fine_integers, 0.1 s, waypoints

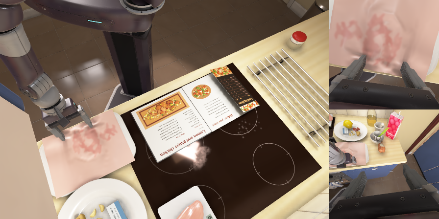R 404 -213 1202, 69 28 -67, 61 -72 32, 94. L 419 37 937, 20 23 -95, 72 -70 -1, 91. Camera 549 387 1600, -41 -10 -91, -28 96 2
40372,-21341,120163,26021,11569,12695,9400,41860,3667,93680,-27483,-11555,-4142,9072

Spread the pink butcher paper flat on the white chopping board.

40364,-21287,120182,26032,11633,12652,9400,41808,3709,96469,-27435,-11661,-4157,9074
